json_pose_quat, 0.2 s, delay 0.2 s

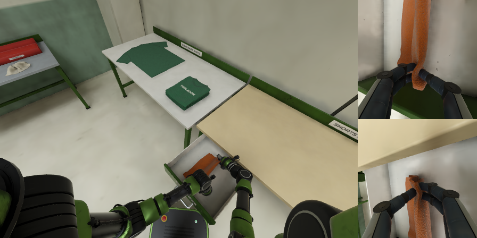R 489 -250 779, 49 12 -86, -63 -63 -45, 4, tips 0 -10 142, 12 10 145, -12 13 145. L 335 -103 778, 39 14 -91, -65 -66 -38, 4, tips 0 10 143, 12 -11 147, -12 -11 146. Base. Head 4 53. Camera 106 5 1727, 60 5 -80, 8 -100 0
{"right": {"position": [0.489, -0.250, 0.779], "rotation": [0.161, -0.880, 0.396, -0.207], "gripper": 0.004, "thumb": [0.000, -0.010, 0.142], "index": [0.012, 0.010, 0.145], "middle": [-0.012, 0.013, 0.145]}, "left": {"position": [0.335, -0.103, 0.778], "rotation": [0.146, -0.896, 0.389, -0.155], "gripper": 0.004, "thumb": [0.000, 0.010, 0.143], "index": [0.012, -0.011, 0.147], "middle": [-0.012, -0.011, 0.146]}, "base": [0.000, 0.000, 0.000], "head": [0.077, 0.921]}

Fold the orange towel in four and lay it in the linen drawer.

{"right": {"position": [0.468, -0.272, 0.752], "rotation": [0.149, -0.879, 0.398, -0.216], "gripper": 0.000, "thumb": [0.000, 0.009, 0.133], "index": [0.012, -0.007, 0.137], "middle": [-0.012, -0.004, 0.138]}, "left": {"position": [0.313, -0.124, 0.751], "rotation": [0.140, -0.902, 0.384, -0.137], "gripper": 0.000, "thumb": [0.000, -0.012, 0.132], "index": [0.012, 0.009, 0.137], "middle": [-0.012, 0.008, 0.137]}}
